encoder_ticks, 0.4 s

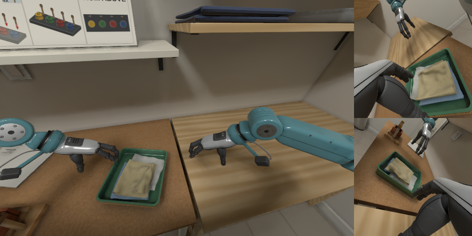R joints 59 67 -50 133 81 -60 -4, 411 -181 144, 3 5 -100, 46 88 6, 96, tips 15 -13 123, 21 105 124, 4 106 125. L joints 80 63 -70 108 109 -62 -44, 472 208 145, 1 -7 -100, -16 98 -7, 96, tips 15 12 122, 21 -104 125, 4 -106 125. Torso joints 229. Base. Head -12 38. Camera 186 -18 535, 77 -16 -62, -21 -98 0
2722,2814,1479,3557,2975,1365,2003,96,15,-13,123,21,105,124,4,106,125,2963,2762,1249,3273,3283,1343,1550,96,15,12,122,21,-104,125,4,-106,125,229,0,0,2048,1912,2481

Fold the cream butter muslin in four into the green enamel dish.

2720,2825,1484,3558,2979,1369,2005,96,15,-12,123,21,105,125,4,107,125,2958,2819,1258,3305,3278,1347,1575,96,15,12,124,21,-105,125,4,-106,125,229,0,0,2048,1910,2481
